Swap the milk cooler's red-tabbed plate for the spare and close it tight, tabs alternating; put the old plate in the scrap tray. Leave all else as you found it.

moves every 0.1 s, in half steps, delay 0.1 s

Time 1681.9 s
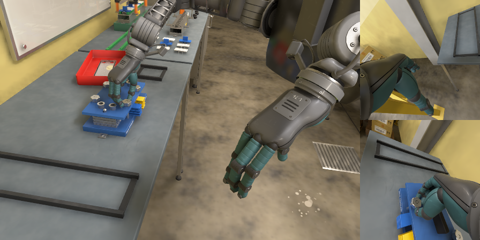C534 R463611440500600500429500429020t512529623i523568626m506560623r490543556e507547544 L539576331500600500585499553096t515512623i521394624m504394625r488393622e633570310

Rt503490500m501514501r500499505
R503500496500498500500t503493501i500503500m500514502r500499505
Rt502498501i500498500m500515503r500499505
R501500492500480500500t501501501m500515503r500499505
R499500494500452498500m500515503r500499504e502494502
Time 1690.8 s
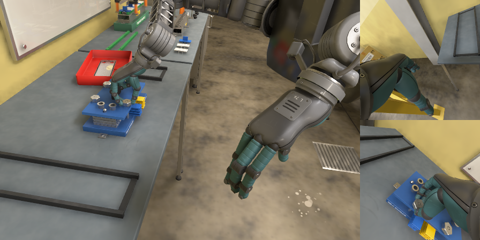C534 R465610439500600499400500501020t512528624i524563625m506563624r490543556e498544529 L539576331501600500585499552096t515512623i521394624m504394625r488393622e633570310

hold
R498504500500490500500t508536484i496480493m500486494
R498504500500476498500t508533486i496482493m500488495
R498504502500466500500t507531488i497483494m500489496
R498504500500462500500t505528490i498484495m499491497
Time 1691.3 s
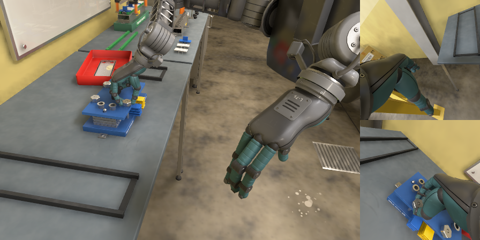C534 R465610439500600500400500490021t516527624i523564626m506562624r490543556e499544531 L539576331501600500585499552096t515512623i521394624m504394625r488393622e633570310

R500504500500470500500t501514497i499492498m500496499
Rt498500500i499500500m500501500
Rt498498500i499502500m501503500
Rt498497500i500504500m500505500
Rt499493499i500509499m500510500r500499503
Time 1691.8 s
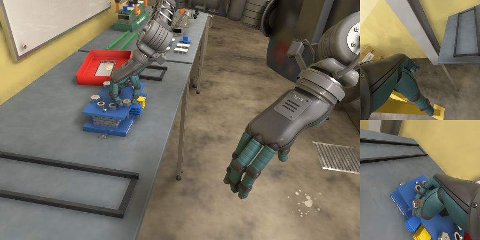C534 R464611439500600500403500474025t516525625i524566626m506564625r490543556e501545536 L539576331501600500585499553096t515512623i521394624m504394625r488393622e633570310

Rt499493499i500509499m500510500r500499505
Rt500497499i500508499m500505500r500499505
Rt500500501r500499505
R498500498500482500500t500502500i500504500r500499504
R498500498498456500500i500504501r500498504
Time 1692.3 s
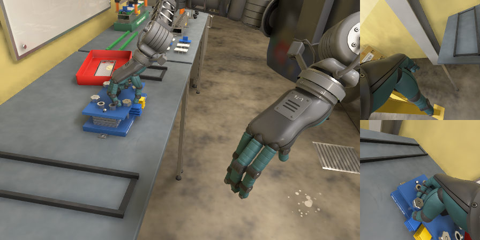C534 R465611439500600500404500473038t515519624i523573624m506573625r490542562e501545536 L539576331501600500585499553096t515512623i521394624m504394625r488393622e633570310

R498500498498438500500t500501500
R500500498498432500500r500499502
R498500498498448500500m500500501
R501500494498474498500i501500500m501502501
Ri500497500m502504501
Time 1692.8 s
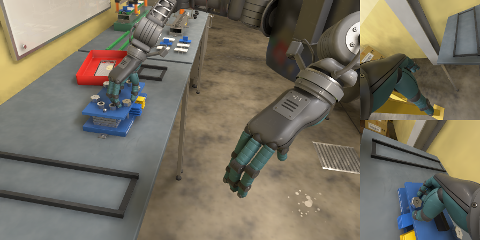C534 R463611440499600500427500432037t515521624i524576625m505569624r490540566e507547543 L538576332500600500585499552096t515512623i521394624m504394625r488393622e633570310

Rt500501500i500499500m502502501
Rt500505500i500495500m502498501
Ri500495500
Rt500505500i500495500m500497501
Rt500499500i500495500m500496500
